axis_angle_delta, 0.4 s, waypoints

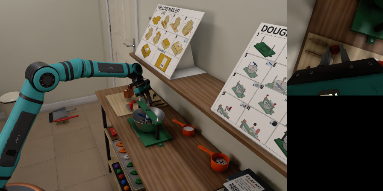R 920 307 30, 30 -40 -86, -80 -60 0, 28. Base. Camera 557 -900 722, 23 86 -45, 96 -27 -2

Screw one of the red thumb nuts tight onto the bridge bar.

position: -4.7 -3.2 2.9; rotation: 0.07 -0.01 1.00 4.1; gripper: 0.0
base: 0.0 0.0 0.0
